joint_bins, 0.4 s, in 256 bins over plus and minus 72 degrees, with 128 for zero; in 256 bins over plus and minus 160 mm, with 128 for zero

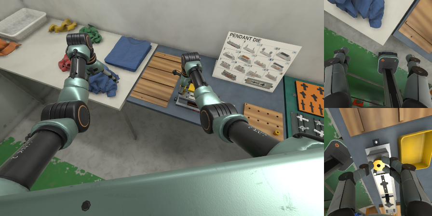R joints 40 -3 50 -2 -89 40, 617 -207 115, 0 0 -100, 78 -62 0, 15, tips 0 -17 145, 12 15 146, -12 16 146. L joints 51 0 49 0 -100 90, 658 238 218, 0 0 -100, 0 -100 0, 126, tips 0 75 145, 12 -74 147, -12 -74 147. Torso joints 863. Base. Camera 123 -9 807, 49 -7 -87, -14 -99 0

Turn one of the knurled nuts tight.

128 128 128 128 128 167 2 128 128 128 128 128 128 128 128 128 128 128 128 128 128 128 255 128 128 128 128 128 128 128 128 128 128 128 128 128
